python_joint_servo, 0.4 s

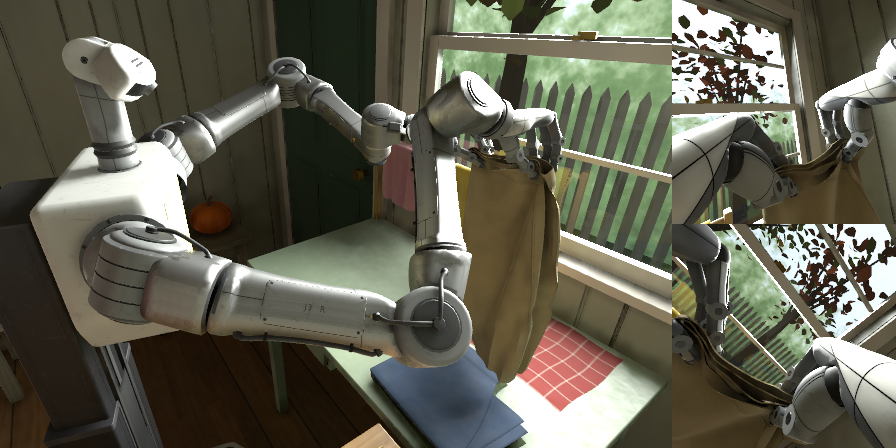R joints 67 34 -26 103 23 -90 29, 777 -164 1339, 50 -12 -86, 85 24 46, 1, tips 16 32 134, 24 48 134, 6 50 135, -11 52 131. L joints 103 51 -101 104 -1 -39 146, 742 -53 1327, 49 -62 -61, -78 1 -63, 1, tips 16 -38 135, 26 -54 136, 7 -55 137, -11 -51 132. Torso joints 798. Base. Camera 218 -732 1598, 25 85 -46, 96 -29 -2
right.servo_j([1.173, 0.585, -0.454, 1.795, 0.401, -1.571, 0.509])
right.gripper.move(0.001)
right.move_thumb(0.016, 0.032, 0.134)
right.move_index(0.024, 0.048, 0.134)
right.move_middle(0.006, 0.050, 0.135)
right.move_ring(-0.011, 0.052, 0.131)
left.servo_j([1.803, 0.892, -1.757, 1.821, -0.020, -0.684, 2.542])
left.gripper.move(0.001)
left.move_thumb(0.016, -0.038, 0.135)
left.move_index(0.026, -0.054, 0.136)
left.move_middle(0.007, -0.055, 0.137)
left.move_ring(-0.011, -0.051, 0.132)
torso.move(0.798)
base.move(0.000, 0.000, 0.000)

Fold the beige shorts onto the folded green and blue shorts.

right.servo_j([1.159, 0.588, -0.457, 1.784, 0.396, -1.558, 0.506])
right.gripper.move(0.000)
right.move_thumb(0.021, 0.071, 0.116)
right.move_index(0.018, 0.029, 0.123)
right.move_middle(0.005, 0.039, 0.128)
right.move_ring(-0.011, 0.051, 0.131)
left.servo_j([1.799, 0.876, -1.775, 1.800, -0.037, -0.675, 2.575])
left.gripper.move(0.000)
left.move_thumb(0.022, -0.082, 0.112)
left.move_index(0.018, -0.030, 0.123)
left.move_middle(0.005, -0.039, 0.128)
left.move_ring(-0.011, -0.052, 0.132)
